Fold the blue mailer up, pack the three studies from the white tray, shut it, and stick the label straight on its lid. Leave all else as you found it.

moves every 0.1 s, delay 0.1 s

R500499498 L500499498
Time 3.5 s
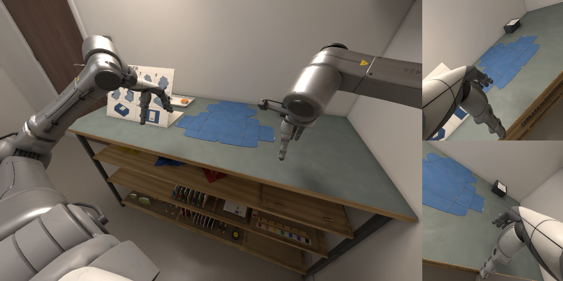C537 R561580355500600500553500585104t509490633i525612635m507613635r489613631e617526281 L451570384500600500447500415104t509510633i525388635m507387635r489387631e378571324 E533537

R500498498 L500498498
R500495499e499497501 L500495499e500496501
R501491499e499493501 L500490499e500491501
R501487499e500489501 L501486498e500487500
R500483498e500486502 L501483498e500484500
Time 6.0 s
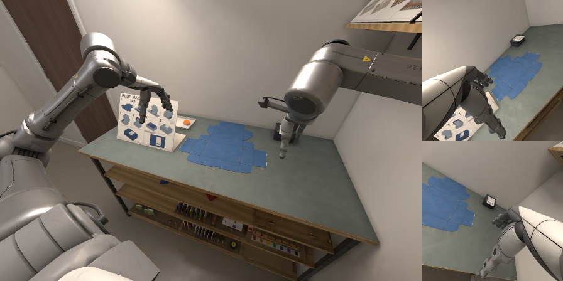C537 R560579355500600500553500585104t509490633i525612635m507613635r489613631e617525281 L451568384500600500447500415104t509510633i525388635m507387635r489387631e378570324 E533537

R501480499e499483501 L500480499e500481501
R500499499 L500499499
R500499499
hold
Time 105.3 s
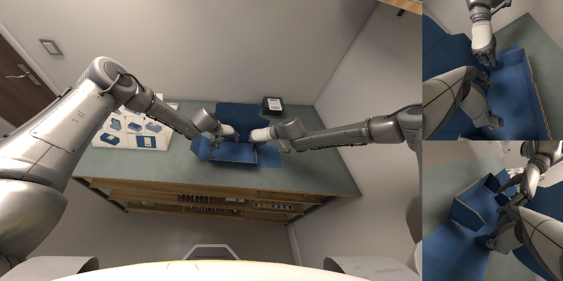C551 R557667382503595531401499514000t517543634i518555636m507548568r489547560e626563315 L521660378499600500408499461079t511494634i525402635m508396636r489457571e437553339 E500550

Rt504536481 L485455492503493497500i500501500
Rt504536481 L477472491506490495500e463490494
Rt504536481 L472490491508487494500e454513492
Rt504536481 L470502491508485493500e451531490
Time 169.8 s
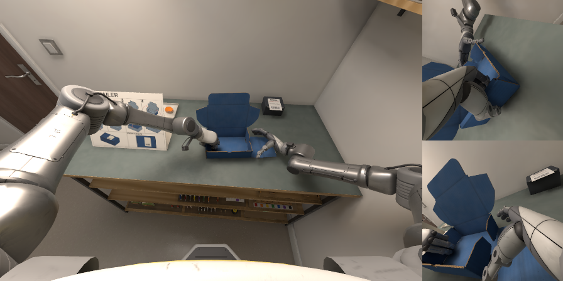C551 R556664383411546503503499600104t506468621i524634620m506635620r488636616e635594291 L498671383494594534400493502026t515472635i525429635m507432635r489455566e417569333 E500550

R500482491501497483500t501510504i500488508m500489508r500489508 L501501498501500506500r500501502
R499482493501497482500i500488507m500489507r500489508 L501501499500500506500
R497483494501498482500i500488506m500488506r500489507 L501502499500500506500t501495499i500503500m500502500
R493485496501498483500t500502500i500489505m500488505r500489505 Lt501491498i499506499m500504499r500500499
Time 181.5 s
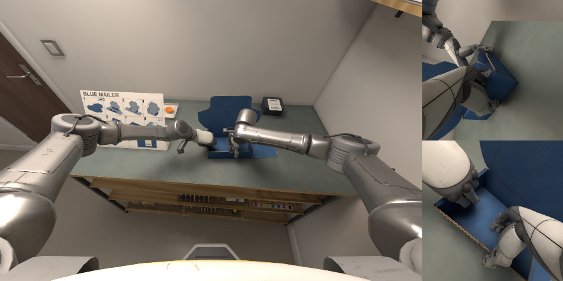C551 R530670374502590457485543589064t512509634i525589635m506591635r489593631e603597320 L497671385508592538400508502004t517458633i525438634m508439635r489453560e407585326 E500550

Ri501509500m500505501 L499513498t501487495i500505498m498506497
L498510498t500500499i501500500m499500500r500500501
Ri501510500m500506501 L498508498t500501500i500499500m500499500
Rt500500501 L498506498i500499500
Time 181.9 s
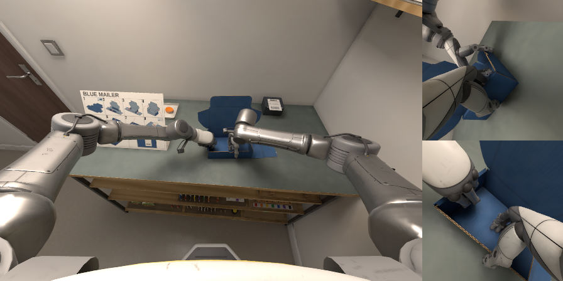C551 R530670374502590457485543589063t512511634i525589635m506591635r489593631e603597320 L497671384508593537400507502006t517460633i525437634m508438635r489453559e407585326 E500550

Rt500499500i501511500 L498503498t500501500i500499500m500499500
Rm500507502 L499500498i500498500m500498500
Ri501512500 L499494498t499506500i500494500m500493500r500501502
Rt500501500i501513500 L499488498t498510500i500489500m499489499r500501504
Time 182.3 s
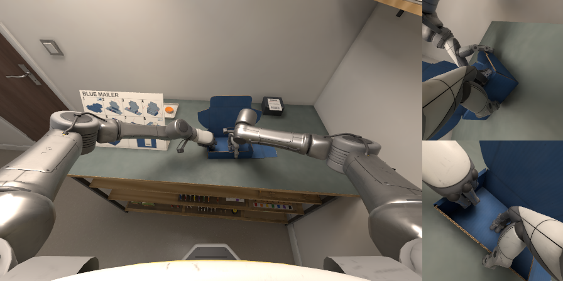C551 R530670373502590457485543589064t512509634i525589636m506590635r489593631e603597319 L497671383507593536400507502010t517461633i525435635m508435635r489453560e407583326 E500550

Ri501513499m500508501 L499488500t498513501i500486501m499487500r500501506
Ri501514499m501509501 Lt498513501i500487501m499489500r500501506
Lt498513501i500488501m499490501r500501505
Lr500502504
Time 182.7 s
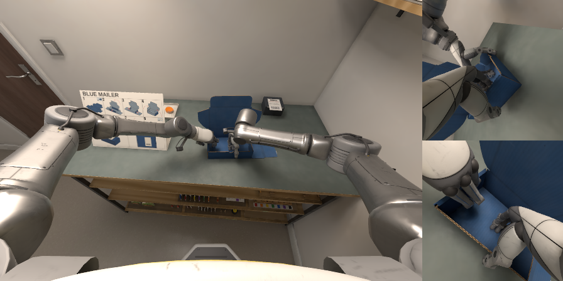C551 R530669373502590457485543589065t512510634i525591636m506591636r489593631e604597319 L496667383507593536400507502039t514475634i525419635m507421635r489454567e406580327 E500550

Ri501514499m501509501 Li500497500r500502504
Li500501500
L501500500
L501501500
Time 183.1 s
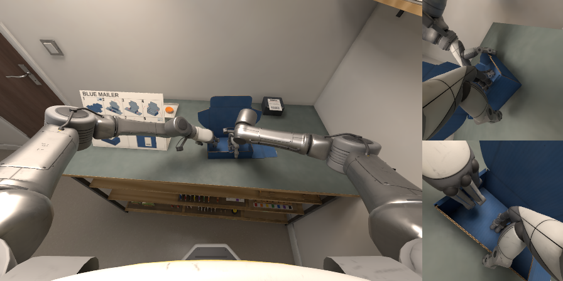C551 R530670373502590457485543589065t512510634i525591636m506591636r489593631e604597319 L496667383507593536400507502051t513482634i525415636m507416636r489457571e406580327 E500550

Ri501515498m501510500 L501501500
hold
hold
Rt500499500
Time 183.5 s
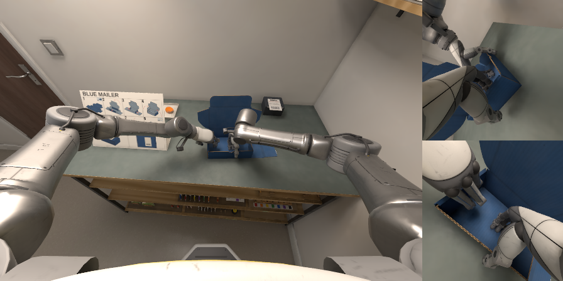C551 R530669373502590457485542589066t512510634i525593635m506593635r489593631e604597319 L497668383507593536400507502051t513482634i525415636m507416636r489457571e406580327 E500550

R501501499
R501491496m501508501
R500479494500498501500
R500470494503494503500i500496501m500498500
R501467494506489504500i499489502m499493500e516483499 L500493497
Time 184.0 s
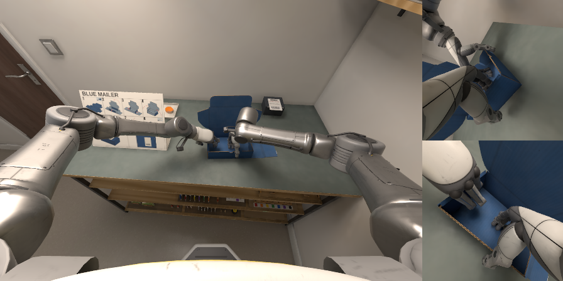C551 R530665371502590457484542589077t512509634i526605634m507600636r489593631e606595318 L497668383507593535400507502051t513482634i525416636m507416636r489457571e406580326 E500550

R503469496507487505500i499488502m499493500 L500479497
R508475500507486506500m499495500 L501467499500498500500
R519485505507485506500i500497500 L504466500497494499500
R529494509507485506500 L509472500494489499500
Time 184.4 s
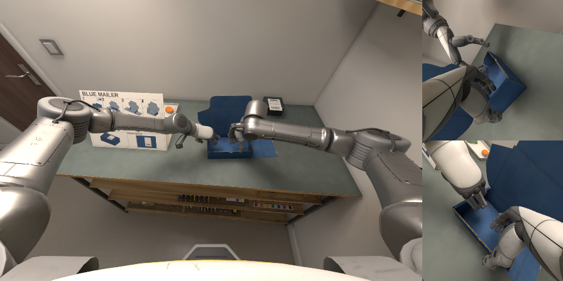C551 R531653371502594467465531588068t512509634i525593636m506593636r489593631e614588316 L497660383507593536400507501051t513482634i525416636m507416636r489457571e405572328 E500550

R535499511508486507500 L512484499493486499500
R537500511508486507500 L514494499492484499500
R537500510508486506500 L513499499492483499500
R537500511508486506500 L512499499493483499500
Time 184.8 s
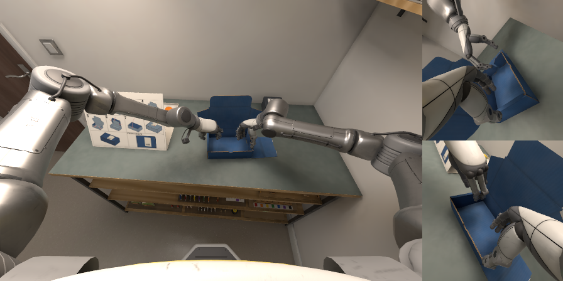C551 R545652376499598478444518581067t512509634i525592636m506593636r489593631e626584308 L501653383503596527402508481051t513482634i525416636m507416636r489457571e412556333 E500550

R537501511508486506500 L511499499493484499500
R536501511508486506500 L511499499492484499500
R535500511508486506500 L511499500492483499500
R533499511507487505500 L511499500493483500500
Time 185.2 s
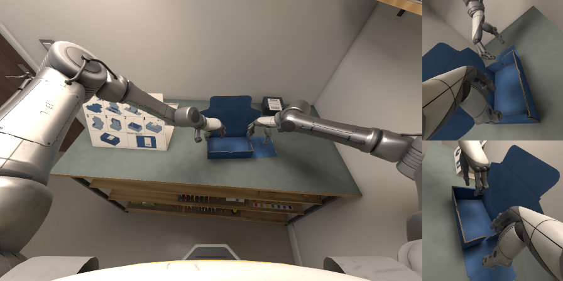C551 R561653382494599489427503568067t512509634i525593636m506593636r489593631e633579302 L506653383499599516410506456051t513482634i525416636m507416636r489457571e425546337 E500550

R527499508506489504500 L511498499493483500500
R518499505505492503500 L511502499493484499500
R508500502e498501502 L509513499494486499500
R501499500500498500500 L507526499496489499500
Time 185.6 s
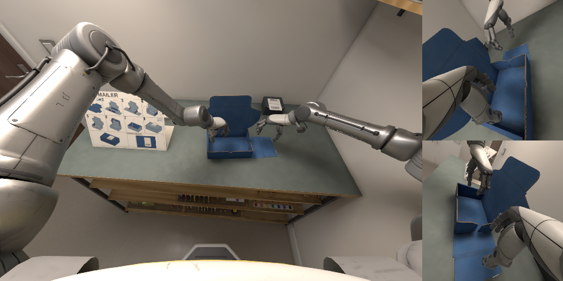C551 R572653387488599497417491555067t512509634i525593636m506593636r489593631e635579300 L511654383498600503424501434051t513482634i525416636m507416636r489457571e439539339 E500550

L503536498498494500500
L500538498
L499532499
L499525498
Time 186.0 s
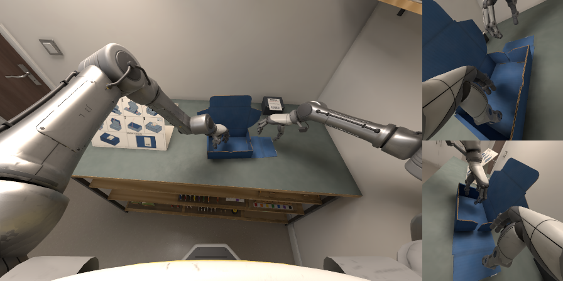C551 R573653387487599497416491554067t512509634i525593636m506593636r489593631e635578300 L513667382498600498432498427051t513482634i525416636m507416636r489457571e445550339 E500550

R499499498 L499518498
L499513498
Lm500498500
Li501498500m500497500
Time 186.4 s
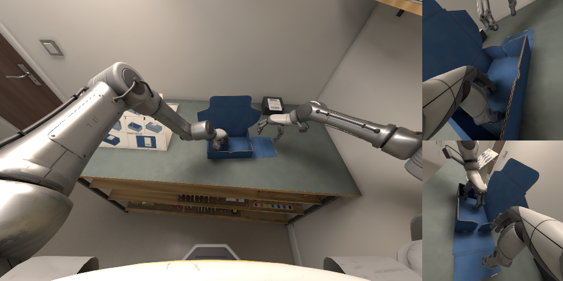C551 R573652387488599497416491554067t512509634i525593636m506593636r489593631e635578301 L513674384499600500432500427049t513483634i525417635m507417635r489457571e444558340 E500550

Li501498500
Lt500501500
Li501497501
Li501496501m500497501
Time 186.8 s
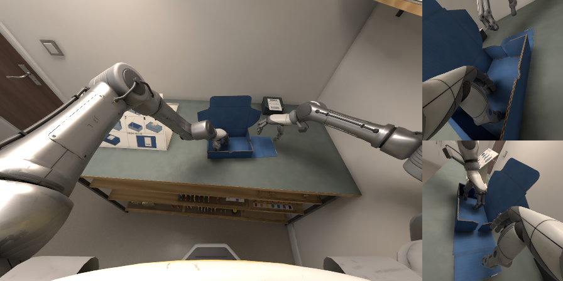C551 R573653388487599497416491554067t512509634i525593636m506593636r489593631e635578302 L513674384499600500432499427050t513483634i525417635m507417635r489457571e444558340 E500550

R499499501
hold
R500500501 L498511497i501495501m500497501
hold
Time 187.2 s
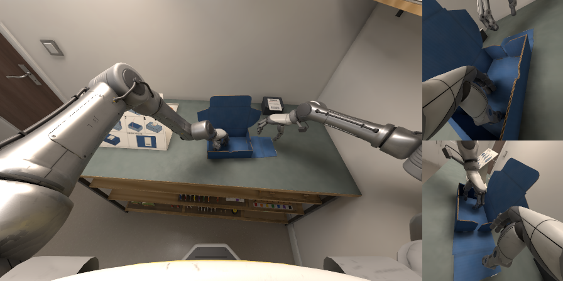C551 R573653388488599497416491554067t512509634i525593636m506593636r489593631e635578302 L513674384499600500432499427050t513483634i526417635m507416635r489457571e444558340 E500550

Lm500496502
Li501494502
Rt500499500i500501500m500498499
Rt499494501i497507501m499482492r500489498
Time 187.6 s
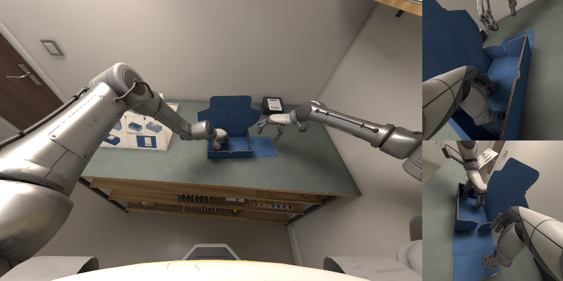C551 R573653388488599497416491554067t512509634i525593636m506593636r489593631e634578302 L513674384500600500432500427050t513483634i525418635m507416635r489457571e444558340 E500550

Rt498487500i494514500m499461473r499466485 Li501492501
Rt498484499i494516499m500460455r500452458
Rt498487498i494512498m503476458r500464447 Lm500496501
Rm502492476r502485458 Li501491500
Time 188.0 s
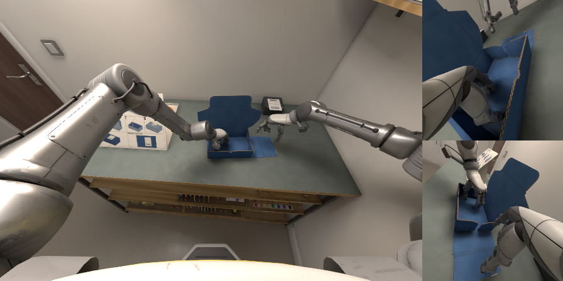C551 R573653388488599497416491554068t509495634i519609635m506551599r488549603e635578302 L514674384500600501432500427050t513483634i525418636m507416635r489457571e444559340 E500550

Rm500499490 Lm501495501
Rm500499494r501500494 Li501491500
Rt500502501i500499501r500500498 Li501491501
R501502501501499500500t501507501i500496501
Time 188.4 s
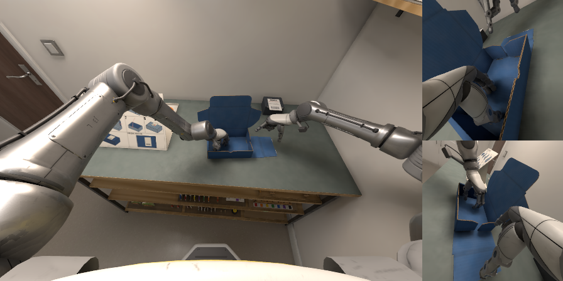C551 R573653388488599497416491554073t509490633i516612634m506548581r489543572e635578302 L513674384500600500432500427050t513482634i526417635m507415635r489457571e444558340 E500550

R504504501502497501500t502511501i500493501 Li501490501
R506506501502496502500t502512500i500491500
R507507502502495502500t502510500i500489500 Lt500502500
R507507503503495502500t502509497i500490499 Li501490501
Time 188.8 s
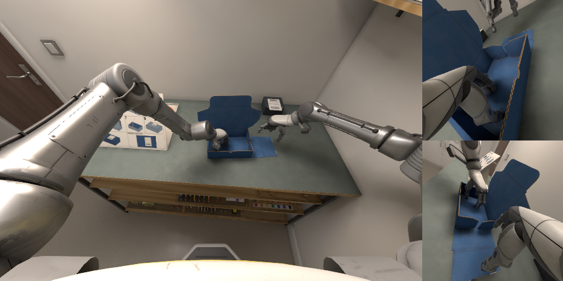C551 R575655389486599499414488550056t511502634i516602635m506547580r489543572e634580302 L513674384500600500432500427050t513482634i526417635m507415635r489457571e444558340 E500550

R508508502503494502500t502510494i500490496 Li501489501m500496502
R510508502503494502500t503510491i500490492
R510509502503494502500t503510491i500490490
R510510502503494502500t501503495i500496495
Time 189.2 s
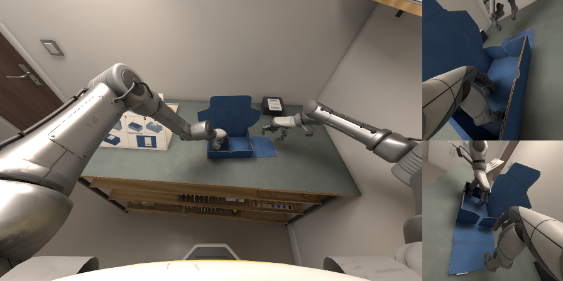C551 R579658390483598503410483541036t513515627i516588629m506547580r489543572e633584302 L513674384500600501432500427051t513483634i526417635m507415635r489457571e444559340 E500550

R509510503503494503500t501502497i500496496 Li501488500
R507511503503494503500i500497498
R506512502502496502500
R505513501502496501500t500500502i500499500 Lt500502501
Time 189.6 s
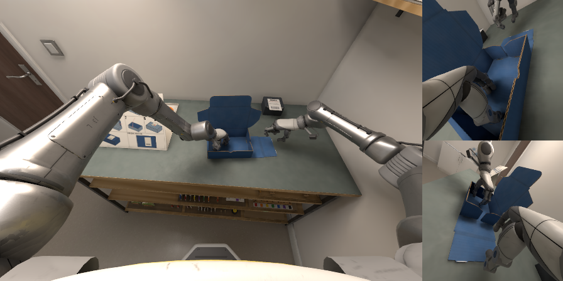C551 R583663391478597505408477532030t514518622i516582624m506547580r489543572e629590302 L513674384500600501432500427053t513483634i526412635m507416635r489457571e444559340 E500550

R505513501502496501500t500504501i501495499m500500499r500500498
R504513501t500501500i500500499m501500500r500501500 Li500492501
R502512501501499500500i500501500m500500501r501500500 Lt500496500i499502500m500501500r500500499
R500511500m500500501r500500501 Lt500491499i499506500m500503500r500500497
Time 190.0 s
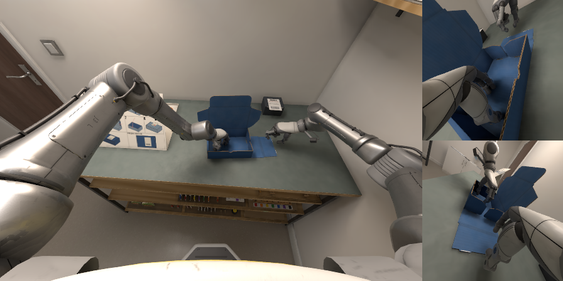C551 R585668392476597506407475528027t515521623i517579623m507547580r489544571e625594304 L513674384499600500432500427054t513483634i526410636m507416635r489457571e444558340 E500550

R500511500t500500499 Lt501486498i499508499m500506499
R500510500 Lt501486498r500500497
R499509500 Lt501488498m500504499r500500497
R499507500e493501506 Lt500492499m500499500r500500497
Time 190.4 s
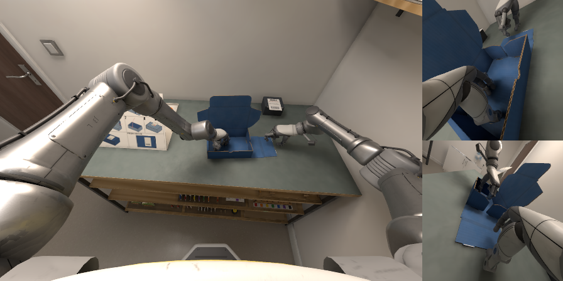C551 R585673392476597507407475527028t515520622i517581624m507547581r489543571e623596305 L513674384499600500432500427047t514479634i526410635m507421634r489457568e444558340 E500550

R499505500e494500506 Lt499499500m500497500r500499497
R499504499 Lt499502501i500506501m500496501r500499497
R498504499 Lt499503501i500505501
R499503500 Lt499504501r500499500
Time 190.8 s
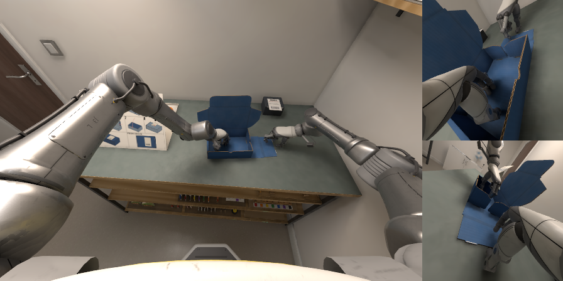C551 R585676391476597507407475527028t515520622i517581624m507547581r489543571e621597305 L514674384500600500432500427045t514476633i526411635m507419635r489456564e443559340 E500550

R499501500 Lm500498500r500500502
Lt499505500i500504500r500500503
Rt500499501 Lr500501503
Lt499505501r500501503
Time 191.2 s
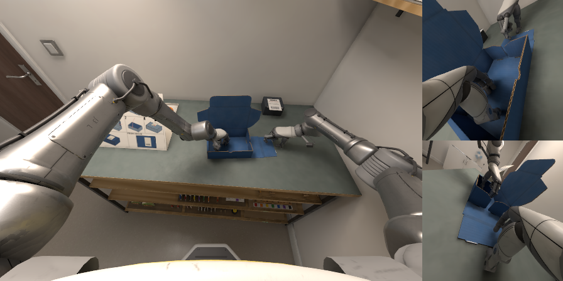C551 R585676392476597507407475527028t515520621i517581624m507547581r489543571e621597306 L514674384500600500432501427046t514477633i526412635m507417635r489456566e443559340 E500550

R497501500500499500500 Lt499505501
R493501501 Lr500500502
R490501501 Lm500499501
R488501500t500500501 Li500503500
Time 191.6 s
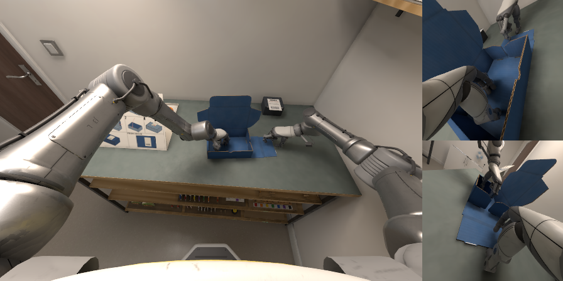C551 R584676392477597507407476526028t515520622i517581624m507547581r489543571e620597306 L514674384500600500432500427046t514477633i526412635m507417635r489456569e443559340 E500550

R491499499500499503500
R496496499500499506500
R498493499500500509500 Lr500500501
R499490499500501510500t501503500
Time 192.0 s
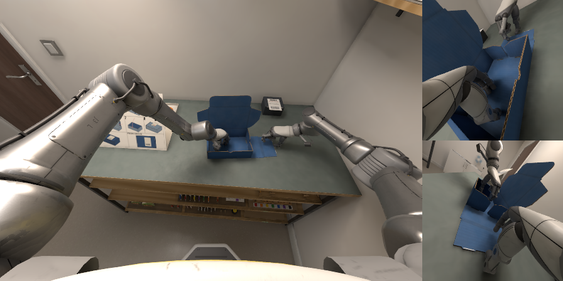C551 R581675392471596506408471526031t514517623i517581624m507547581r489543571e619598307 L514674384500600500432500427046t514477633i526412635m507417635r489456569e443559340 E500550

R499488499500500512500t501504500
R498488499499500514500t501505500
R496487500499500513500t501506499
R494486499499500511500
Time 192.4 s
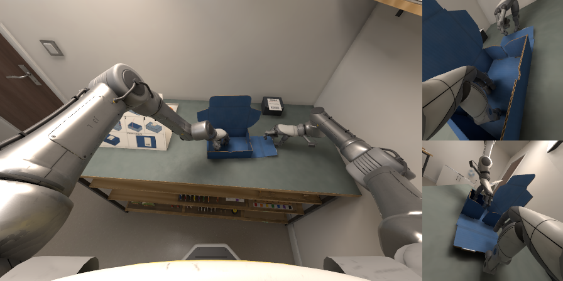C551 R581670392455589506415455526032t514516623i517581624m507547581r489543571e616599308 L513674384500600501432500427046t514477633i526412635m507418635r489456570e443559340 E500550

R491486499500500509500t502508499
R488486499500500507500
R485487499t502509499
R483489499e504498498
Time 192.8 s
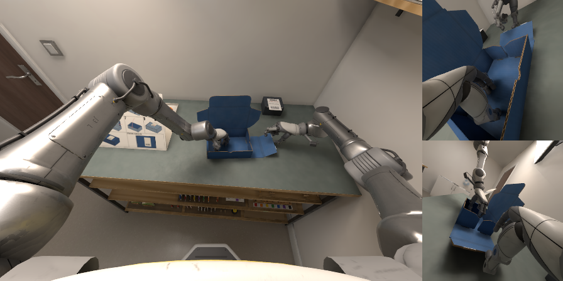C551 R579664392446584506420446526031t514517622i517581624m507547581r489543571e615600308 L513674384500600501432500427046t514477633i526412635m506418635r489456570e443559340 E500550

R482492499t502509499e503498499
R482494499500500500500t501507500
R484493499501503498500
R487489500503507496500t500502501
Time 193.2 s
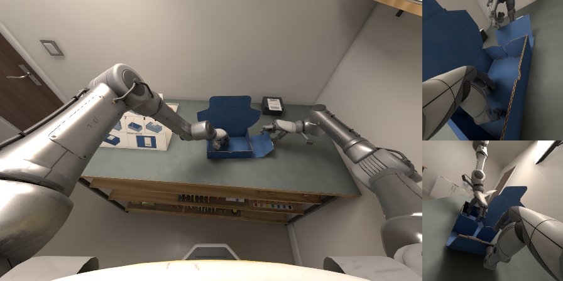C551 R573660391446584506420447527024t515524621i517581624m507547581r489543571e619599306 L514674384500600500432500427046t514477633i526412635m506418635r489456570e444559340 E500550

R487486498505510495500t500501501
R486485498506511495500t500500501
R480484498503509493500t500499501
R472481499498506491500t500499500
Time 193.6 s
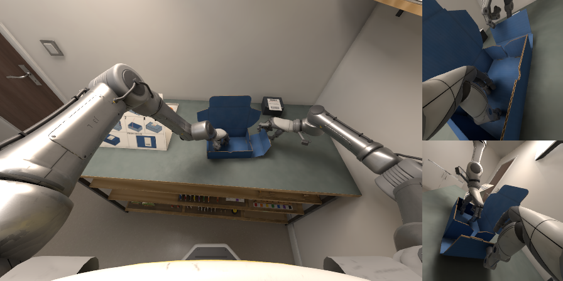C551 R568655392455588518420452535025t515523622i517581624m507547581r489543571e629596297 L513674384500600500432500427046t514477633i526412635m506418635r489456570e443559340 E500550

R464481499496505490500t500499500e507464516
R460484498495505490500t500499500e502458523
R460489498495506490500e495460527
R463493499496506491500
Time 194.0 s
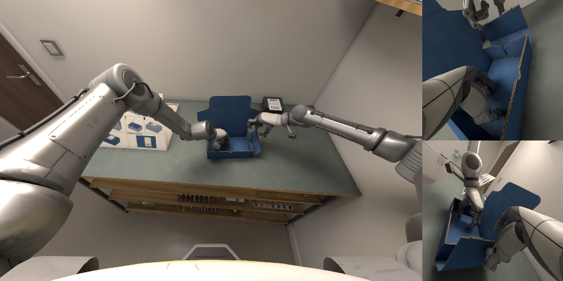C551 R554648391470594515417466544027t515521623i517581624m507547581r489543571e633582302 L514674384500600500432500427046t514477633i526412635m506418635r489456570e444559340 E500550

R471497499497505494500
R480499499498504497500t500500499e490492514
R499497500500501500500e498491505
R520493501503498503500
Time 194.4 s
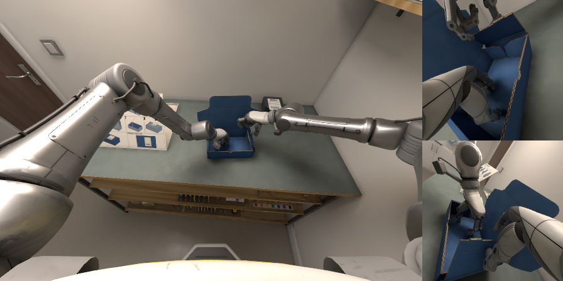C551 R544647390478597512417475550028t515520622i517581624m507547581r489543571e629572310 L514674384500600500432500427046t514477633i526412635m506418635r489456570e444558340 E500550

R537495501504495505500
R546500501503492506500
R546507501503490506500
R541513501502490506500
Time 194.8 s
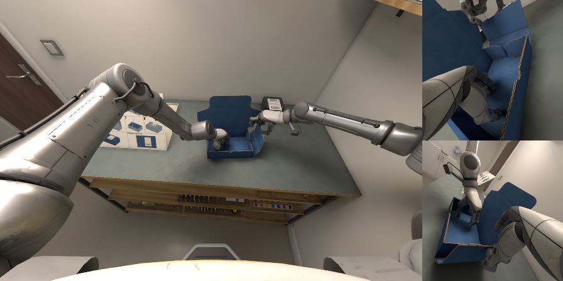C551 R561646391470594515416466542028t515520622i517581624m507547581r489543571e634575303 L514674384500600501432500427046t514477633i526412635m506418635r489456570e444558340 E500550

R527497500501493504500
R510470500e505487500
R502467500
R499484499
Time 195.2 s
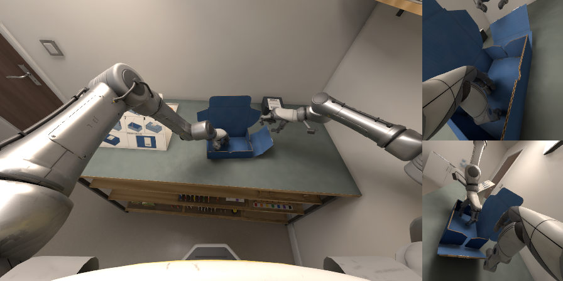C551 R570641392464592515414461534028t515520622i517581624m507547581r489543571e635580299 L513674384500600500432500427046t514478633i526412635m506418635r489456570e443559340 E500550

hold
hold
hold
hold
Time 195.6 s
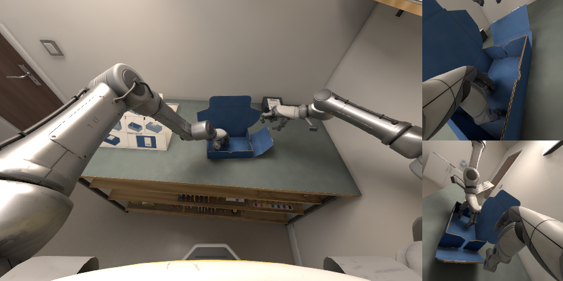C551 R570639391465592514414462534028t515520622i517581624m507547581r489543571e636578299 L514674384500600500432500427046t514477633i526412635m506418635r489456570e444559340 E500550

hold
R498500500
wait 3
Rt500499502i500502502m500500501
Rt498493508i501510509m499502516
Rt496482512i502521512m498515538
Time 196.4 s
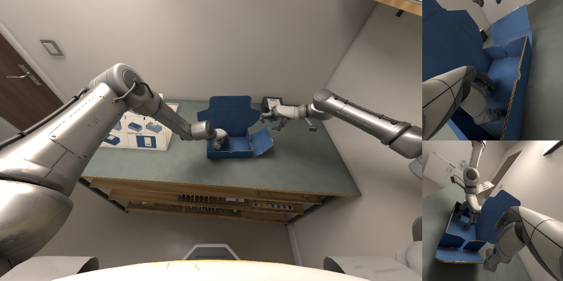C551 R570639391465592514414462534029t515520623i517583625m507547581r489543571e636578299 L514674384500600500432500427046t514477633i526412635m506418635r489456570e444559340 E500550

Rt495475509i505523509m499549550
Rt496479503i508519502m501561537
Rt498488500m502544516
Ri504504499m502523502
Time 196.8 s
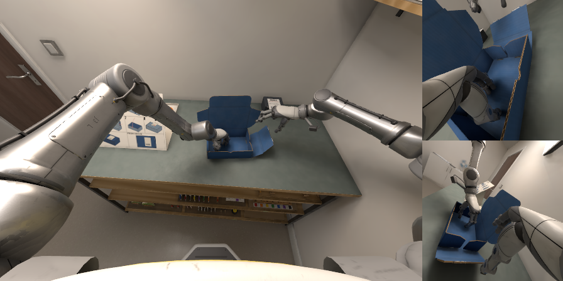C551 R570639391465592514414462534094t509494634i523610635m506598635r489543571e636578299 L514674384500600500432500427046t514477633i526412635m506418635r489456570e444559340 E500550

Rt500497500m501509500
Rt500501500i501501500m500499500
R504500499500497500500t501505500i500496500m500493499
R511500497501494499500t501509501i500493501m500489500
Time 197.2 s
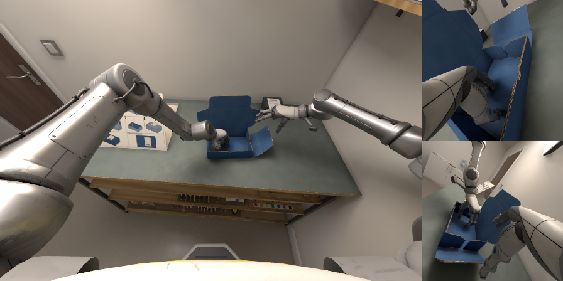C551 R570639391465592514414462534103t509491633i526612635m507609636r489543571e636578299 L514674384500600500432500427046t514477633i526412635m506418635r489456570e444559340 E500550

R516501496501493499500t501509500i500491500m500489500
R517501496501492499500i500490500m500489500
R519501495501491499500i500490500m500489500
R521501495501490499500t501502499i500490500m500489500
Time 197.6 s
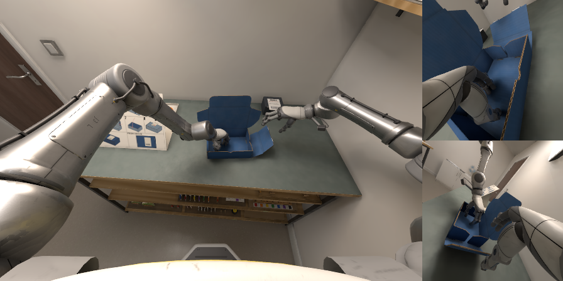C551 R577640390464593512410462523079t511502635i525600636m507595635r489543571e636579299 L513674384500600500432500427046t514477633i526412635m506418635r489456570e444559340 E500550

R521503496501490499500t501506500i500489500m500495500
R519506497501491498500t501509500i500489500m500495500
R517511498501491498500t502511500i500496500
R515515500501492498500t502510500i500497500e485504517
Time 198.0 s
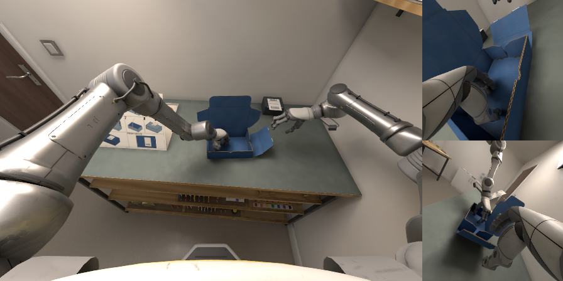C551 R587642388464593509407463509062t512508634i525586636m507586635r489543571e634581301 L513674384500600500432500427046t514477633i526412635m506418635r489456570e444559340 E500550

R511519501500493499500t500506500i500496499m500496499r500500499
R509522501500494499500t500499500i500499500m500499500r501500500
R505524501500495499500t500501500r501500500
R502525501500496498500m500502500r500500501
